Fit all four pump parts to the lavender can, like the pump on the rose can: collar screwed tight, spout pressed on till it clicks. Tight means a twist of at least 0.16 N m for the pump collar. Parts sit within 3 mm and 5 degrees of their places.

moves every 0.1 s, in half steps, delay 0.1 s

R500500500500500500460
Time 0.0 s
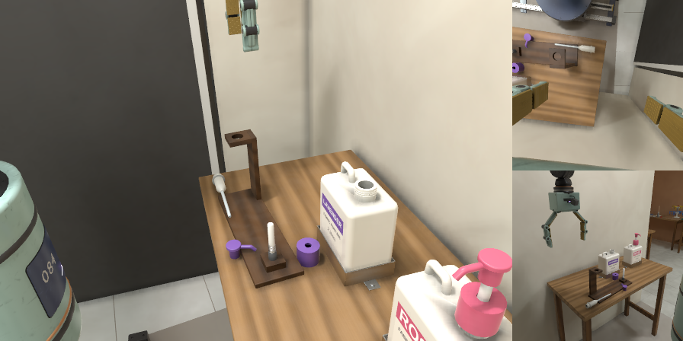C531 R486556493500600500476500597176e426392430

R497508500500506500460
R491522497499514499460
R486540495497524497460
R481550493497532497460
R481556493498536496460
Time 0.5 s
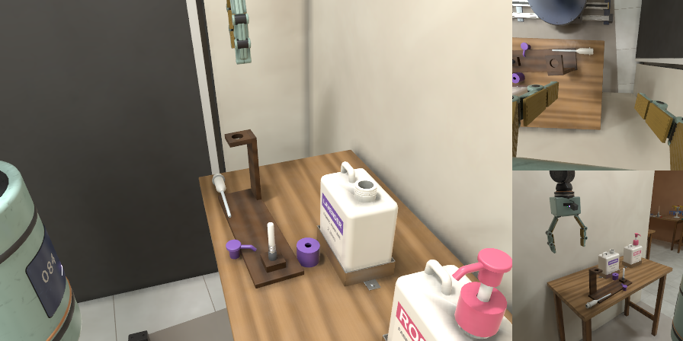C531 R483564493501600498493502600133e428394433

R480560492498538496460
R480560492497538494460
R480558492496538496460
R479558494497538497461
R479558494498538496500
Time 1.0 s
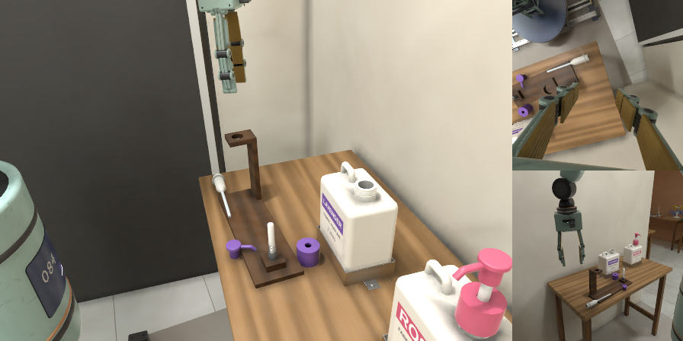C531 R478580491504600494529504596061e431400443

R480558492498538496500
R480558492497538497500
R480558492497538497500
R479558494498536496500
R477558492498538496500
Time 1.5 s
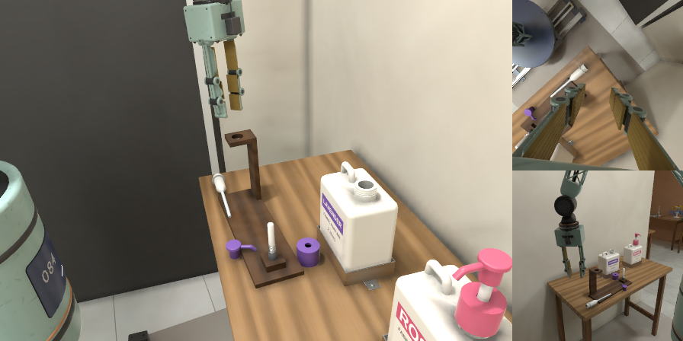C531 R472596488505599490561505579051e435408453

R480558492498538496500
R481558493497538497500
R479558494497538497500
R479558494497536497500
R477558492498536496500
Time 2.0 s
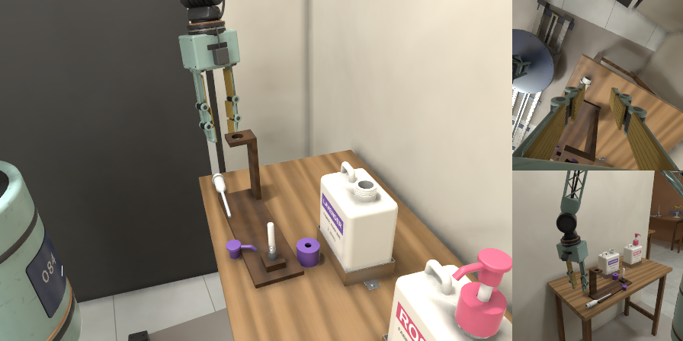C531 R467612487504599486585504552051e439418465

R479556491498536496500
R479552491498536496500
R481542493497530497500
R486528498499518499500
R491514497500510500500
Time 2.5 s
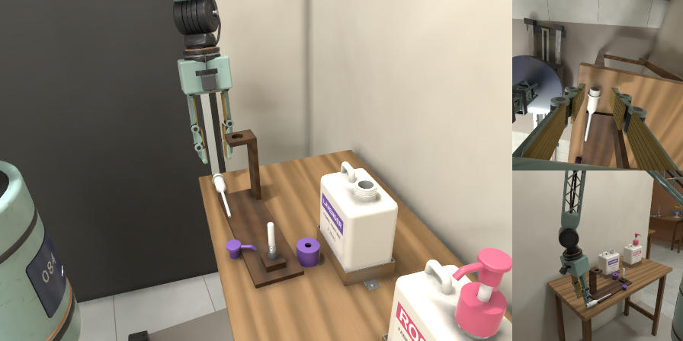C531 R462625485502598483597502526051e442428474

hold
hold
hold
R500504500
R501522496
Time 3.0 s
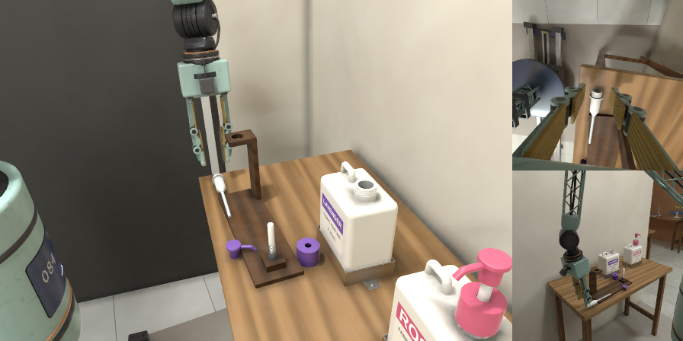C531 R461625485502599483597502524051e442428474

R501540493
R503548491
R501542493
R501534493
R500528494
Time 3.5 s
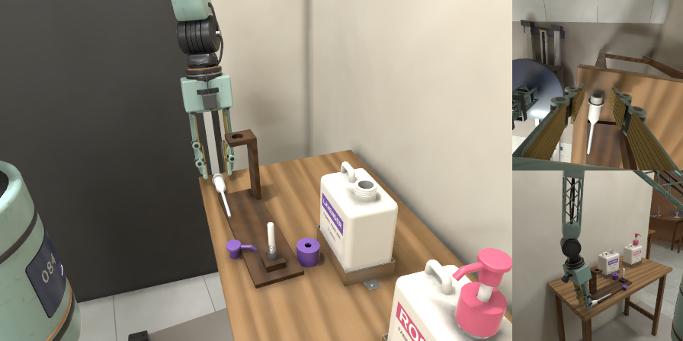C531 R462637483502598483597503524051e448437479

R500516497
hold
hold
R500500500501500501460
R500500500501500501460
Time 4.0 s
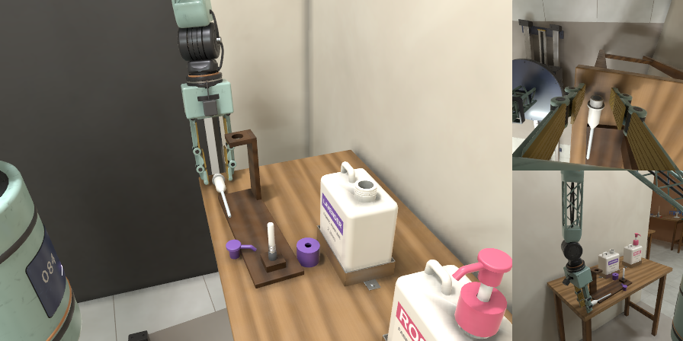C531 R462639482502599483597503524051e449439480

R500500500500500500460
hold
R500500500500500500460
hold
hold
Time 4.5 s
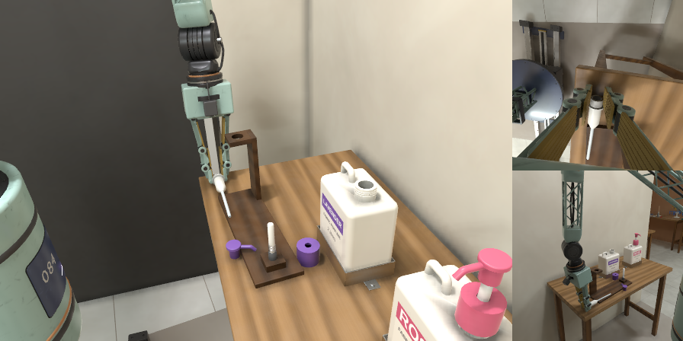C531 R462639482501599483597503524023e449439480

hold
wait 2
R500480500499502501500
R501456499494504503500
R501436496490508510500
R503430497488514516500
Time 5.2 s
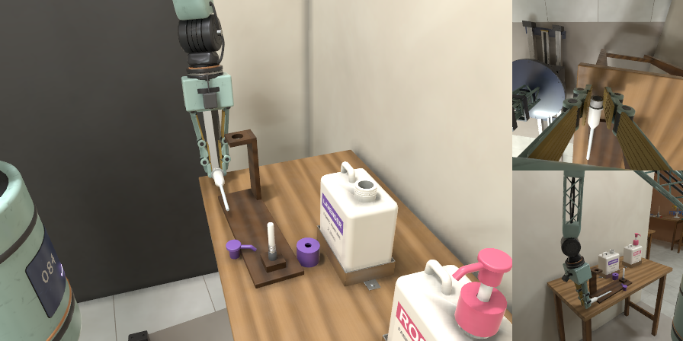C531 R462630482499598481598505521023e447433476

R504422493487516523500
R508412488490518529500
R512408484495520534500
R515410481501520537500
R519418477505520535500
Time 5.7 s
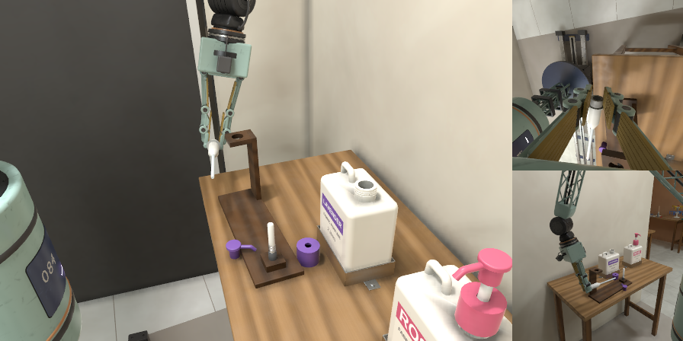C531 R464607479472593478595530505023e453422459

R522426471511518535500
R527432468516518532500
R530438465521520531500
R531444464523520528500
R533450459526518522500
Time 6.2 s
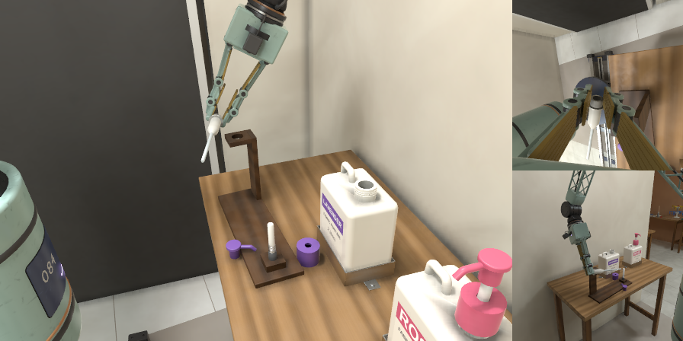C531 R471589470446584499584554496023e466417436

R533452459529518519500
R533456459530518515500
R534460461532518513500
R533464462533518509500
R533466462533518503500
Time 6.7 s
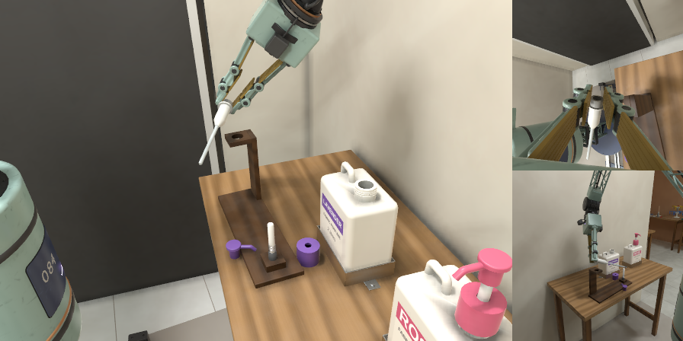C531 R480577460439573531577564500023e475414412

R533468462533518500500
R533470462532518498500
R533474465531518496500
R531474464531518493500
R531474464531518491500
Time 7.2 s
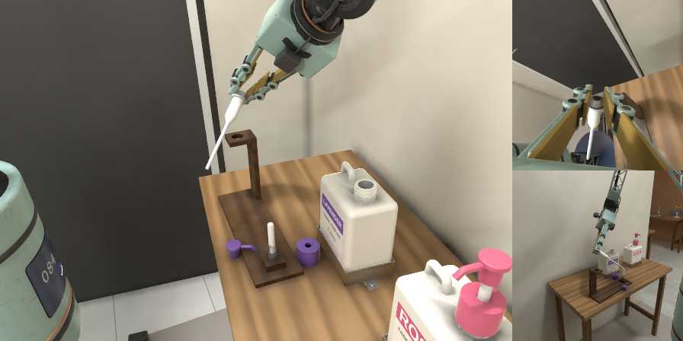C531 R489570450450561561580560506023e479413390

R530476465531520488500
R532478467528520485500
R530480465526520484500
R529480467525520482500
R529480467525520479500
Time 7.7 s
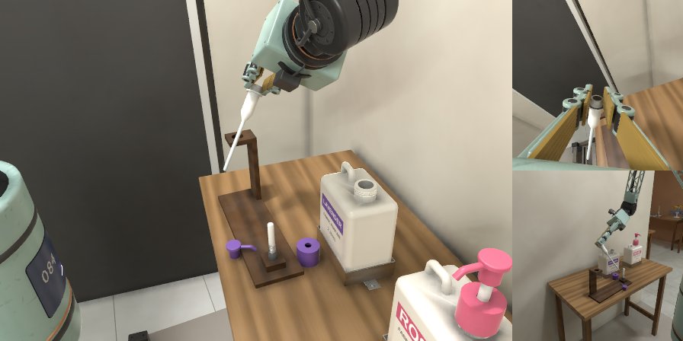C531 R498563441471548583589546504023e480413371

R530480468523520478500
R529482467521520478500
R529484469519522477500
R529482469519522477500
R527484468518522475500
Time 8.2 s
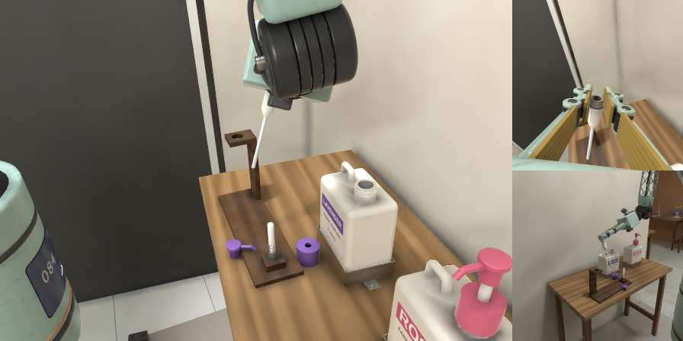C531 R505558432498534594596525493023e481415356

R527484468515522473500
R527484468513522474500
R530484468512522476500
R534482461509520476500
R541478451507514481500
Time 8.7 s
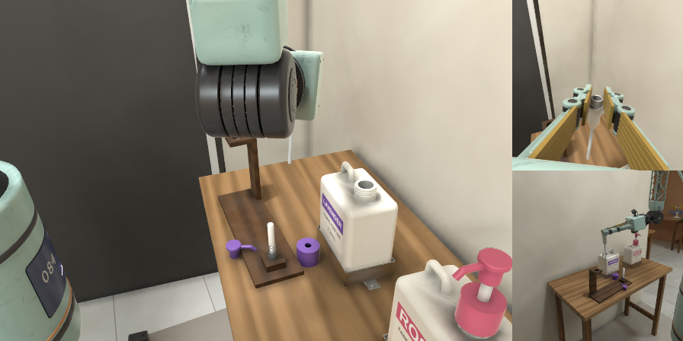C531 R514554423524521595597503475023e483419345

R555474436505506491500
R566470425
R570470420
R567474423
R563482427
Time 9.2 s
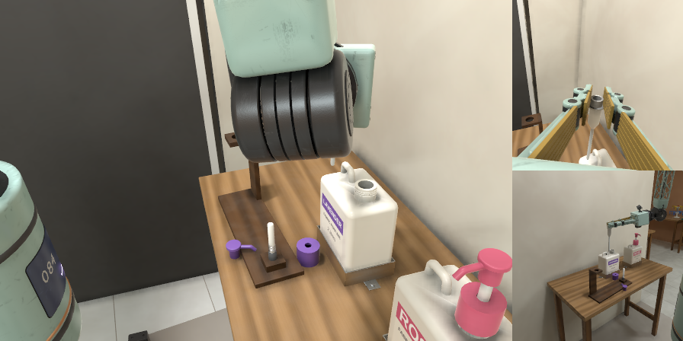C531 R530546403525518595597500474023e479418334

R552494439
R536508459
R519514480
R507508493
hold
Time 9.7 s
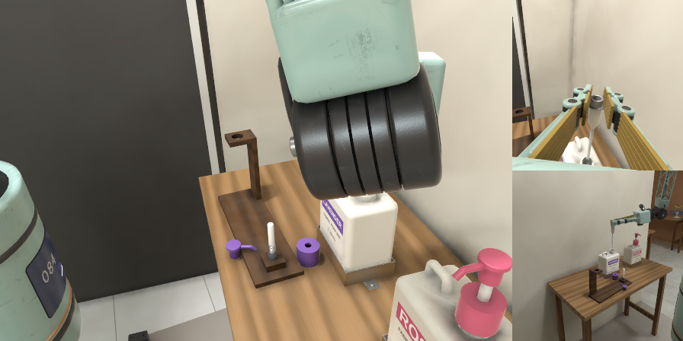C531 R539547393527517595596500473023e480421328

R499500501497502500500
hold
hold
R500508503
R500518506
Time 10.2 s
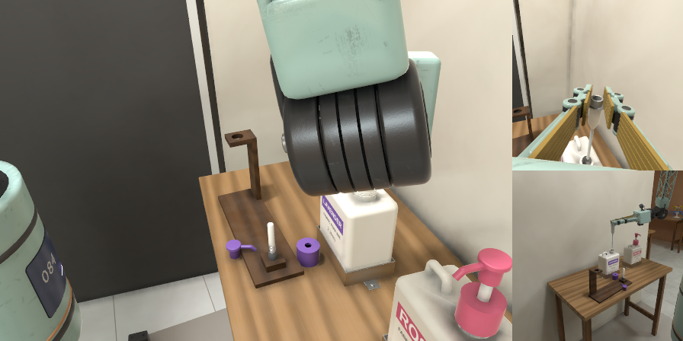C531 R539548393528518594596500472023e480421328

R502538504
R500558500
R500580500
R500592500
R500592500
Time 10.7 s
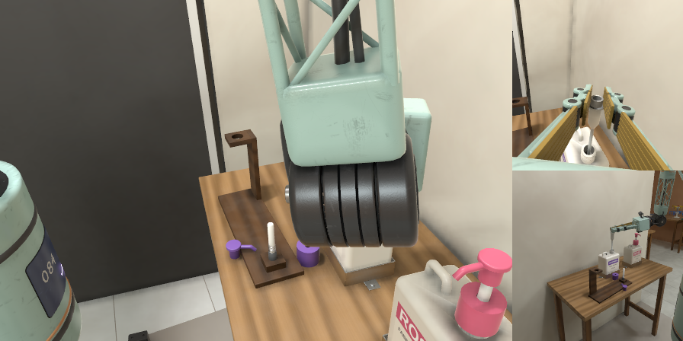C531 R539562394528517595596500472023e488430325

R500584500499500501500
R500564500
R500548500
R499538499
R500538500
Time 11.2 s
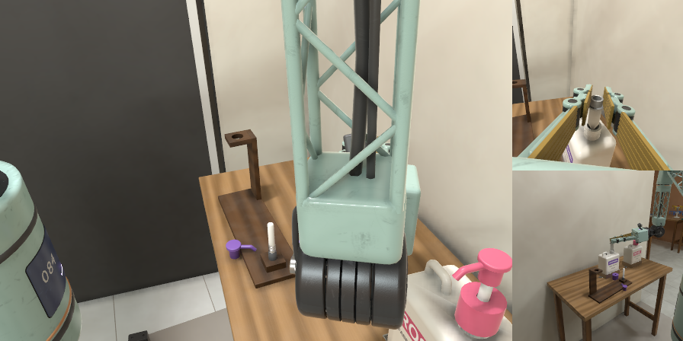C531 R539581394528517595596500472023e501450320

R500542500
R500546500
R500538500
R499526501497500500517
R499512501497500500500
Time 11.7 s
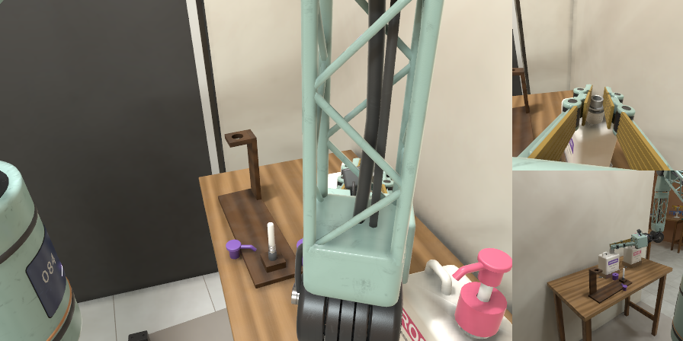C531 R539591394527517595596500472023e506459318

R500504500
hold
R500500500
hold
hold
R500480500497500500500
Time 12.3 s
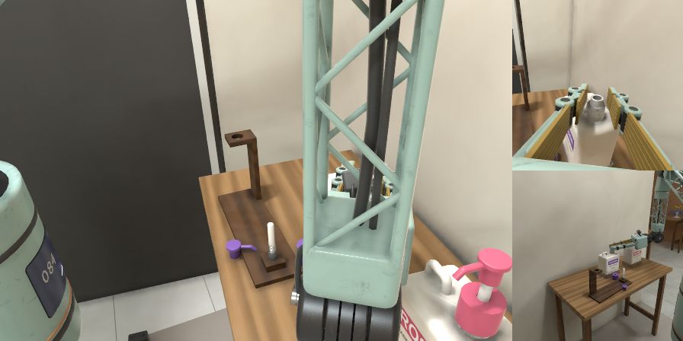C531 R539592394527518595596500472040e506459318

R497458500493496502497
R487450502482490508500
R479460502471486511500
R466474504466482509500
R458486504466482509500
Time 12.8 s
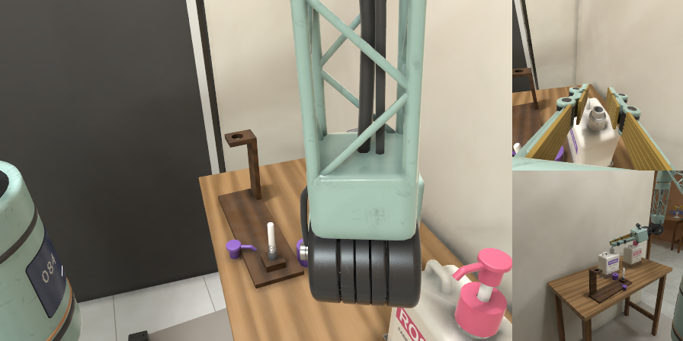C531 R535582394519533592598501479037e494437326

R453498506466482509500
R451504506463482507500
R452514504462482505500
R451518506462482505500
R451520506462482505500
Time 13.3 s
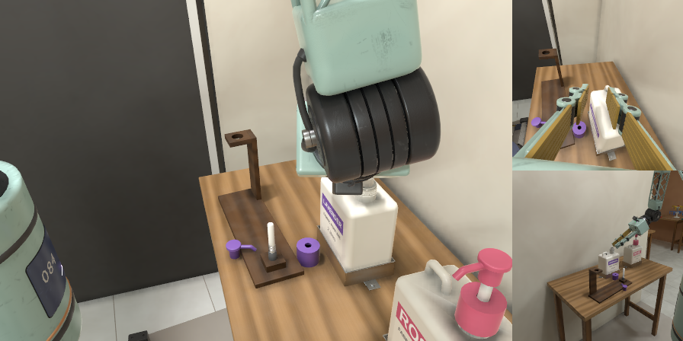C531 R523584395504561579600503493037e482419341

R452522504460484504500
R455526504460484501500
R455526504459486500500
R455528504458488498500
R458530504459490497500
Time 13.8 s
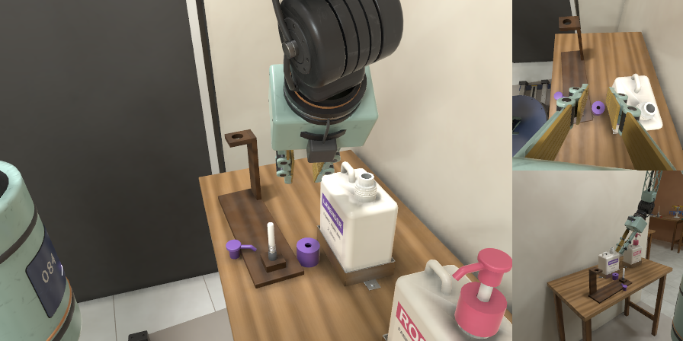C531 R510590396495584554600503505037e473407359

R460534504460492495500
R462534503459492494500
R463534504459494494500
R469536504460496495500
R479532502467496497500
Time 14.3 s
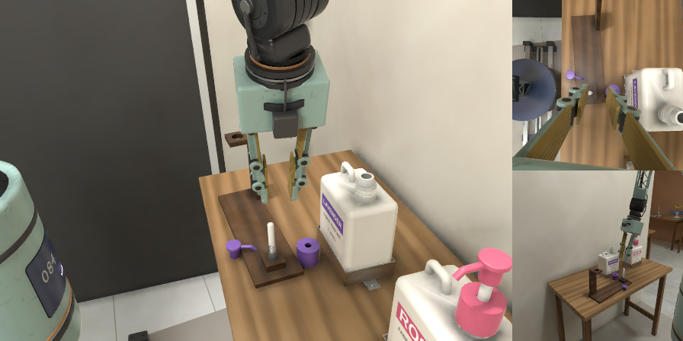C531 R500599397497598522599501510037e468403379

R486526503474498498500
R489520500480500498500
R493516502486500498500
R497514500490498499500
R499512499492500500500
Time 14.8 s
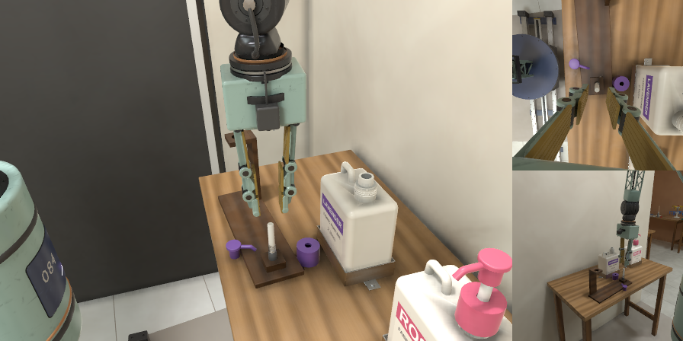C531 R497604397500600504599500511037e469405389

R499508499494500500500
hold
R500500500
hold
hold
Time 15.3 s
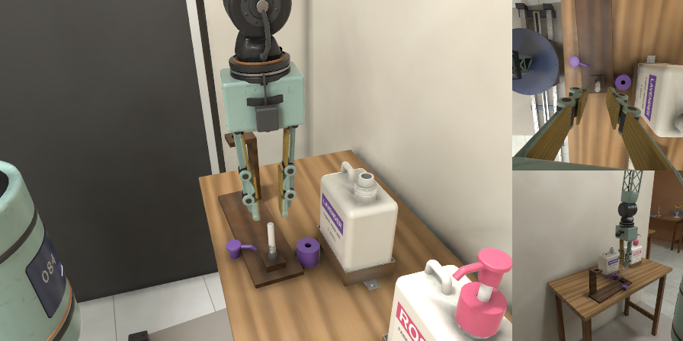C531 R497605397500600500599500512037e470406392

R500522500
R500544500
R501552501
R499544501
R499536501
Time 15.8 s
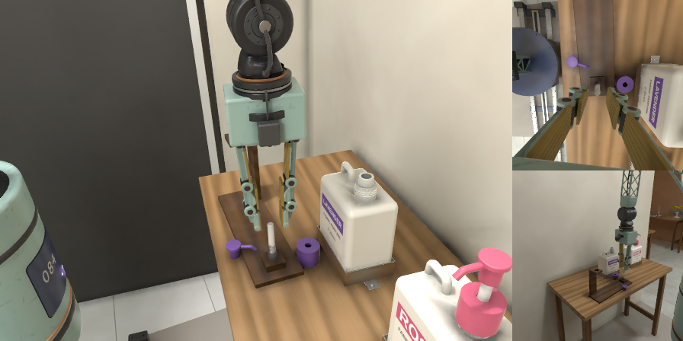C531 R497614397499600500599501512037e480414394

R500530500
R499516499
hold
R500500500
R500500500500500500463
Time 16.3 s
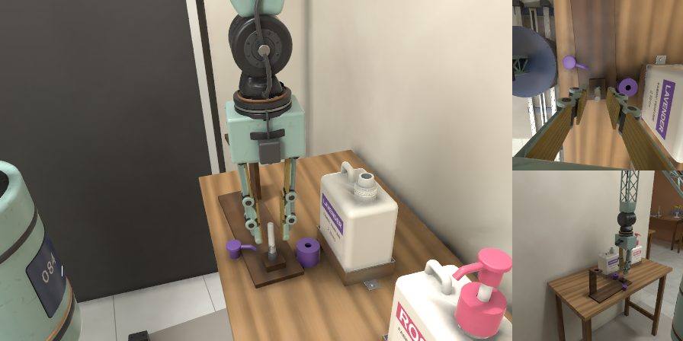C531 R497619397500600500599500512037e483417394

hold
hold
hold
hold
hold
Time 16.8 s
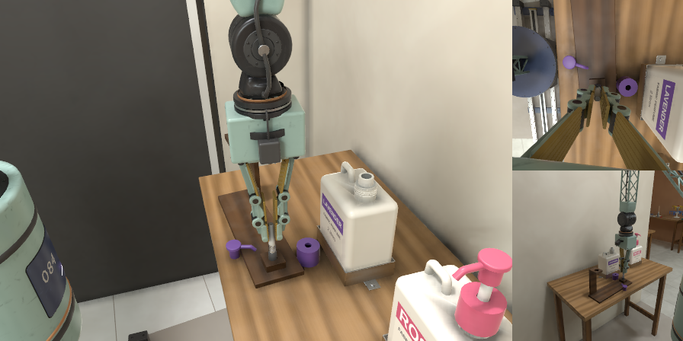C531 R497619397500600500599500512011e483418394

hold
hold
R500478500
R500456500
R508434500
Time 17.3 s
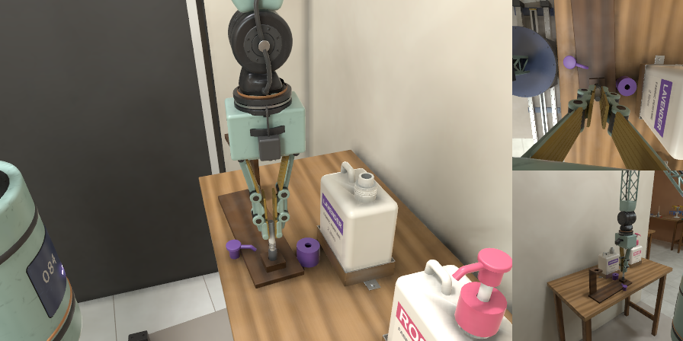C531 R497615397500600500599500512010e479413394

R523428499
R537418499499502501500
R554414498
R562416498497504500500
R568418498
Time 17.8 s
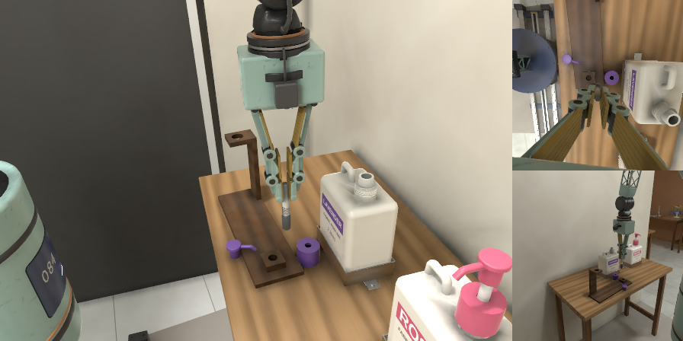C531 R508593397500600499599500510010e462400389

R572420499499502499500
R572422499500502497500
R575424499
R578428499499502499500
R581438499
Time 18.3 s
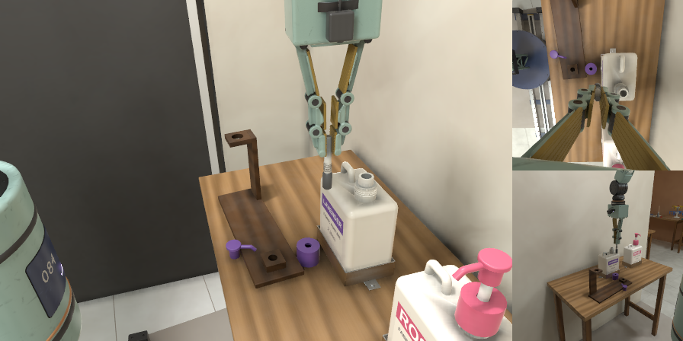C531 R527572397500600499600500508010e455395386

R574454498499502499500
R554480498500502497500
R533506500
R516512501
hold
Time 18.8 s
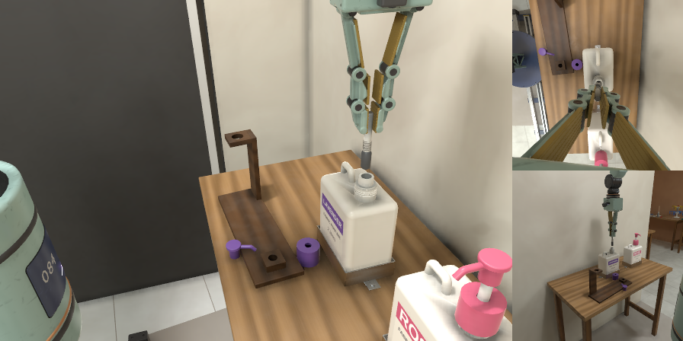C531 R539567397500600499600500507010e458397386

R500500500
hold
hold
hold
R500510500
R500518500501500501500
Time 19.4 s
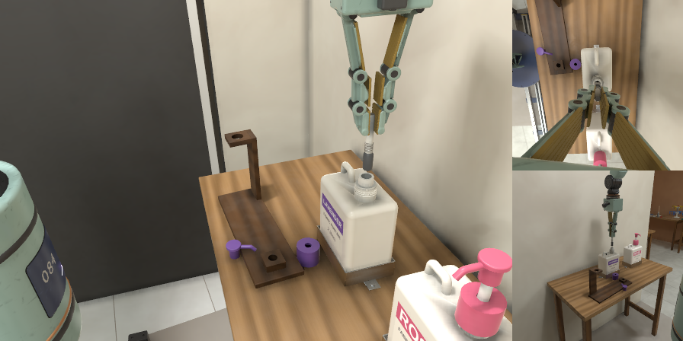C531 R539567397501600499600499507010e459397386

R500524500
R500524500
R500528500501500499500
R500536500
R500546500
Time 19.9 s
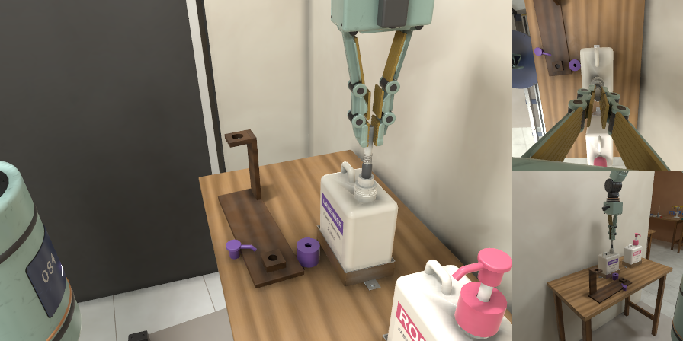C531 R539573396500600500600500507010e463400386

R500554500
R500552500
R500548500
R500542500
R500536500
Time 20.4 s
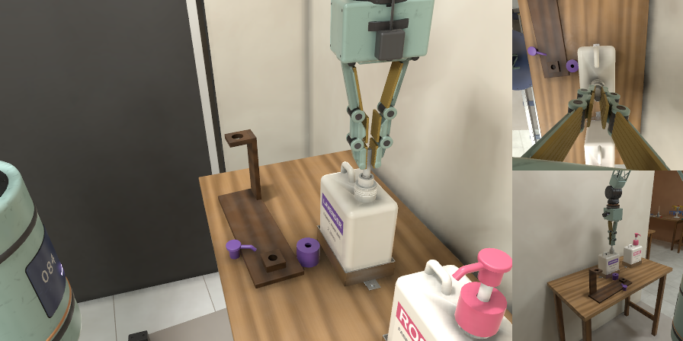C531 R539584396500600500600500507010e470405387

R499530501
hold
hold
R500516500
R500506500500500500516
